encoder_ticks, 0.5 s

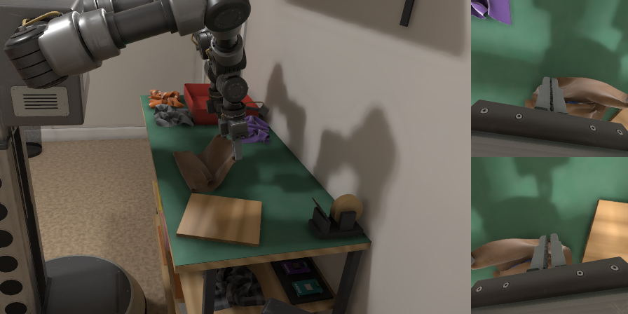R joints 114 8 -137 104 -44 4 3, 544 -131 98, 17 0 -99, -2 -100 -1, 7. L joints 104 1 -118 93 -62 3 0, 543 34 98, 16 0 -99, -2 -100 0, 2. Torso joints 676. Base. Camera 212 -1134 608, 28 85 -44, 96 -27 8
3345,2143,494,3232,1550,2097,2078,7,3230,2062,709,3102,1342,2084,2046,2,676,0,0,2048

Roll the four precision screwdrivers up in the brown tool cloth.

3400,2141,510,3403,1530,1964,2205,5,3270,2071,741,3286,1305,1976,2206,0,675,0,0,2048
